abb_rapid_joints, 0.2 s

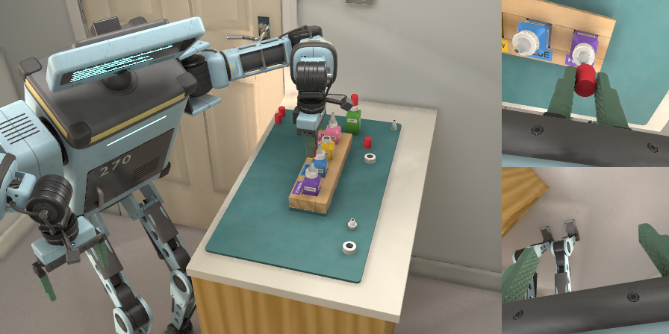R joints 8 126 25 128 117 -70 48, 384 -314 195, 0 0 -100, 0 -100 0, 110. L joints 127 68 -83 118 100 -102 78, 430 338 196, 0 0 -100, 47 -88 0, 22. Torso joints 381. Base. Camera 1264 -571 1074, -61 51 -60, 68 73 -6
T_ROB_R: MoveAbsJ [8.3,126.2,24.8,128.3,117.3,-69.6,47.9], vmax, fine, tool0;
T_ROB_R: g_MoveTo 110.0;
T_ROB_L: MoveAbsJ [127.4,68.5,-83.2,117.9,99.5,-101.6,78.5], vmax, fine, tool0;
T_ROB_L: g_MoveTo 22.0;
Set_torso [381.2];
Set_base [0.0,0.0,0.0];

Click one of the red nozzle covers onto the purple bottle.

T_ROB_R: MoveAbsJ [8.2,126.3,24.7,128.3,117.2,-69.5,47.9], vmax, fine, tool0;
T_ROB_L: MoveAbsJ [128.1,68.9,-84.2,118.1,99.6,-101.3,78.4], vmax, fine, tool0;
T_ROB_L: g_MoveTo 19.4;
